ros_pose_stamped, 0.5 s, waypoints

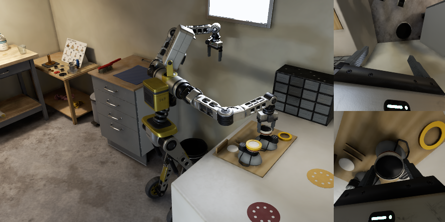R 365 -560 115, 0 0 -100, 94 -33 0, 75. L 444 47 372, 0 0 -100, 0 100 0, 110. Base. Camera -898 -1607 1160, 43 75 -50, 86 -51 -4
right_pose: {position: {x: 0.3648, y: -0.5601, z: 0.1147}, orientation: {x: 0.816, y: 0.578, z: 0.001, w: 0.001}}
right_gripper: {position: 0.0748}
left_pose: {position: {x: 0.4438, y: 0.0469, z: 0.3722}, orientation: {x: 0.000, y: 1.000, z: 0.000, w: 0.000}}
left_gripper: {position: 0.1100}
base: {forward: 0.0000, left: 0.0000, turn_left: 0.000}

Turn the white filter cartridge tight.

right_pose: {position: {x: 0.3648, y: -0.5601, z: 0.1067}, orientation: {x: 0.817, y: 0.577, z: 0.001, w: 0.001}}
right_gripper: {position: 0.0649}
left_pose: {position: {x: 0.4435, y: 0.0467, z: 0.3721}, orientation: {x: 0.000, y: 1.000, z: 0.000, w: 0.000}}
